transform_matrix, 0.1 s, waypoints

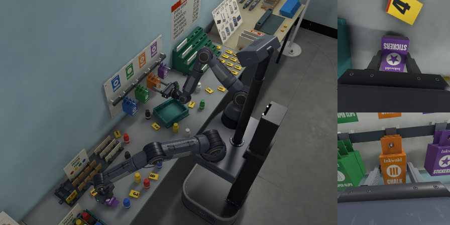R 612 -65 182, 100 0 0, 0 -100 0, 64. L 415 696 21, 0 0 -100, 12 -99 0, 53. Base. Camera -203 1014 1533, 35 -53 -77, -83 -56 0
right matrix: 0.002 -0.003 1.000 0.612 -0.002 -1.000 -0.003 -0.065 1.000 -0.002 -0.002 0.182; gripper: 0.064
left matrix: 0.993 0.119 -0.005 0.415 0.119 -0.993 -0.001 0.696 -0.005 0.000 -1.000 0.021; gripper: 0.053
base: 0.000 0.000 0.000

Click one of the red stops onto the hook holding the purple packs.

right matrix: 0.002 0.007 1.000 0.598 0.005 -1.000 0.007 -0.065 1.000 0.005 -0.002 0.183
left matrix: 0.993 0.120 0.008 0.418 0.120 -0.993 0.002 0.680 0.008 -0.001 -1.000 0.049; gripper: 0.050
base: 0.001 -0.001 0.000
